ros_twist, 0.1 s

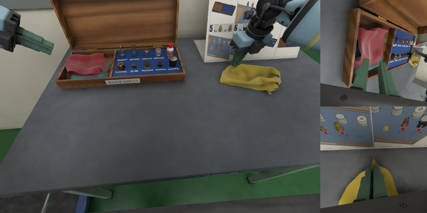R 676 -337 29, 17 3 -99, 20 -98 1, 3. L 680 336 113, 18 -71 -68, -4 -69 72, 18. Base. Head -4 53. Camera 231 -5 353, 60 -4 -80, -7 -100 0

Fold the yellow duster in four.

right_twist: {linear: {x: -0.048, y: 0.018, z: 0.138}, angular: {x: 0.00, y: 0.00, z: 0.00}}
right_gripper: {position: 0.005}
left_twist: {linear: {x: -0.056, y: -0.040, z: 0.032}, angular: {x: 0.17, y: -0.33, z: -0.30}}
left_gripper: {position: 0.021}
cmd_vel: {linear: {x: 0.000, y: 0.000}, angular: {z: 0.00}}
head: {pan: 0.00, tilt: 0.00}
